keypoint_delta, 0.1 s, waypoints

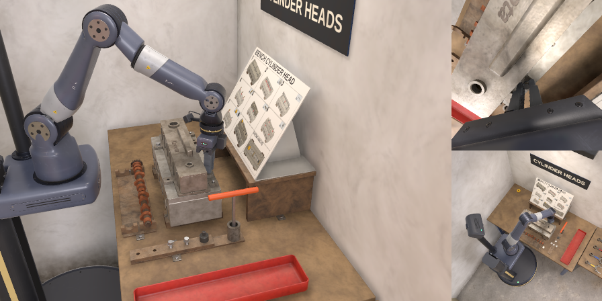R -60 664 1072, -9 100 -2, 30 5 95, 13. Base. Camera 793, -1 49 87, 100 1 0

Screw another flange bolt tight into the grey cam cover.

R501500499491500523508501479 B500501500
